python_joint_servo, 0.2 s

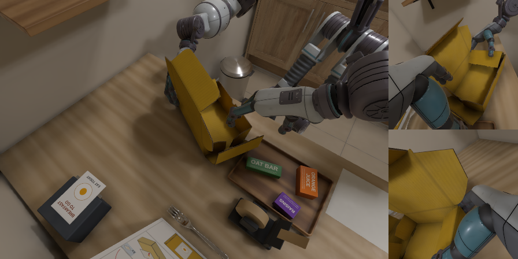R joints 30 33 -21 109 58 -49 53, 652 -83 839, -3 86 -51, 97 -9 -21, 108, tips 34 -7 152, 30 121 155, 6 123 154. L joints 48 55 -29 121 70 -66 1, 600 195 951, -4 -13 -99, -71 70 -7, 111, tips 21 3 153, 29 -128 154, 6 -130 155. Torso joints 488. Base. Camera 901 369 1381, -28 -48 -84, -86 50 0
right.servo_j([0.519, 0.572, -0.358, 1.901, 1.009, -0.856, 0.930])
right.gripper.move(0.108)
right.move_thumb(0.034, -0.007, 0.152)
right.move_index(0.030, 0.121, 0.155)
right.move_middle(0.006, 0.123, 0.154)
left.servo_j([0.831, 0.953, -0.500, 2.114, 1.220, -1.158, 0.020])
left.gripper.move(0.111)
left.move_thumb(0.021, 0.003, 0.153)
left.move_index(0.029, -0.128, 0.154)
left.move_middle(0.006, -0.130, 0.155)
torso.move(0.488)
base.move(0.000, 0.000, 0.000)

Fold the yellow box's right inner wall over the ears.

right.servo_j([0.508, 0.568, -0.361, 1.893, 1.007, -0.830, 0.903])
right.gripper.move(0.093)
right.move_thumb(0.021, -0.002, 0.153)
right.move_index(0.029, 0.119, 0.155)
right.move_middle(0.006, 0.119, 0.154)
left.servo_j([0.718, 0.992, -0.397, 1.947, 1.550, -1.003, -0.448])
left.gripper.move(0.112)
left.move_index(0.029, -0.130, 0.154)
left.move_middle(0.006, -0.130, 0.154)
